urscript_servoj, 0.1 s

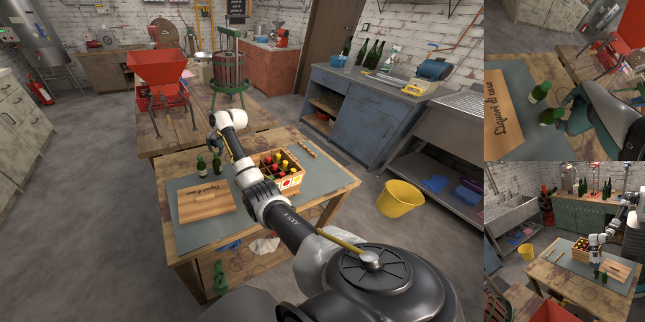R joints 51 15 65 26 -81 -25, 660 -317 146, 0 0 -100, 94 34 0, 17, tips 15 24 124, 15 69 126, 7 43 74, -10 40 66, -21 39 60. Torso joints 355. Base. Head -35 40. Camera 78 -52 663, 60 -43 -67, -57 -82 2
servoj([0.8883, 0.2562, 1.1365, 0.4606, -1.4162, -0.4292])
rq_move(209)
set_thumb([0.015, 0.024, 0.124])
set_index([0.015, 0.069, 0.126])
set_middle([0.007, 0.043, 0.074])
set_ring([-0.010, 0.040, 0.066])
set_little([-0.021, 0.039, 0.060])
set_torso([0.355])
set_base([0.000, 0.000, 0.0000])
set_head([-0.6027, 0.7064])

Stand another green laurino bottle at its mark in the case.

servoj([0.8718, 0.2522, 1.1208, 0.4604, -1.3837, -0.4393])
rq_move(228)
set_thumb([0.015, 0.029, 0.124])
set_index([0.015, 0.065, 0.125])
set_middle([0.006, 0.043, 0.074])
set_ring([-0.010, 0.040, 0.065])
set_little([-0.021, 0.040, 0.060])
